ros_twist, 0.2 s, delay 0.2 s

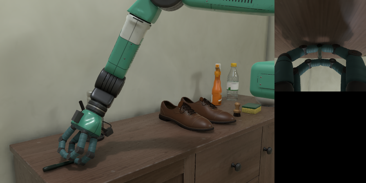R 511 467 12, 0 58 -82, -100 -3 -2, 5, tips 19 -11 130, 18 10 130, -18 6 129, -18 -6 129. Camera -152 763 329, 76 -62 -17, -64 -77 -1

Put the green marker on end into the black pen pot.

twist: {linear: {x: 0.026, y: -0.038, z: 0.074}, angular: {x: -0.28, y: -0.52, z: 0.36}}
gripper: {position: 0.000}
thumb: {thumb_x: 0.000, thumb_y: -0.005, thumb_z: 0.006}
index: {index_x: 0.000, index_y: 0.010, index_z: 0.006}
middle: {middle_x: 0.000, middle_y: 0.005, middle_z: 0.005}
ring: {ring_x: 0.000, ring_y: -0.005, ring_z: 0.010}
